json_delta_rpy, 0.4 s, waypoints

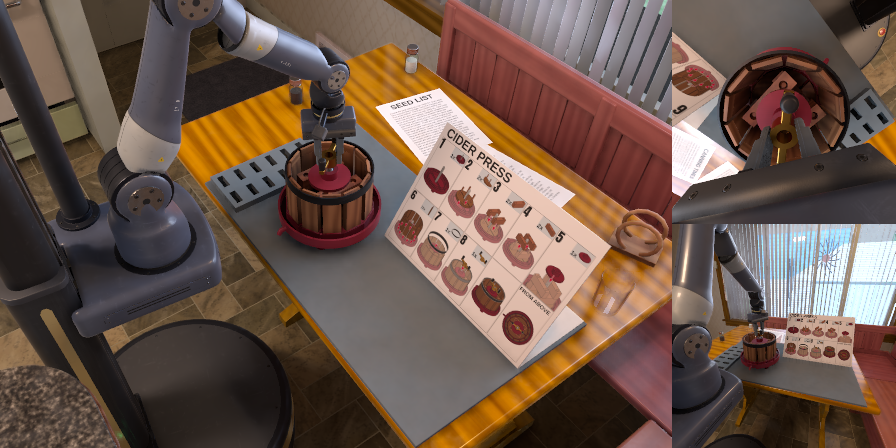R 466 13 946, 0 0 -100, -92 38 0, 33. Base. Camera -15 -916 1862, 32 60 -73, 88 -48 0

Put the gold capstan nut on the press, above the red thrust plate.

{"arm": {"position": {"x": 0.4, "y": 0.4, "z": 0.6}, "rotation": {"roll": 0.3, "pitch": -0.6, "yaw": -11.9}, "grip": 0.22}, "base": {"forward": -0.2, "left": 0.1, "turn_left": 0.0}}
